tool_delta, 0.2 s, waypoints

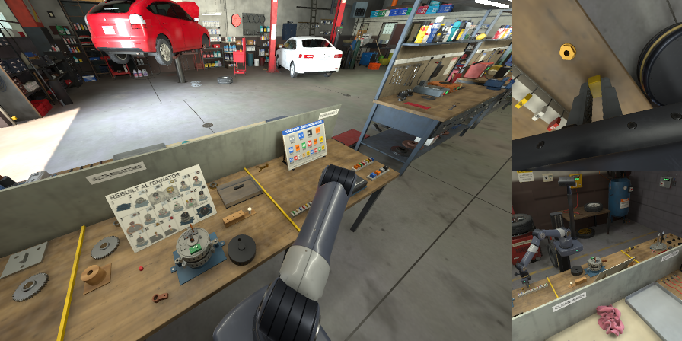R 387 799 612, 0 100 -1, 17 -1 -99, 15. Base. Camera 821, 0 63 78, 100 0 0

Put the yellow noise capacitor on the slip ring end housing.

R496501468500500502485
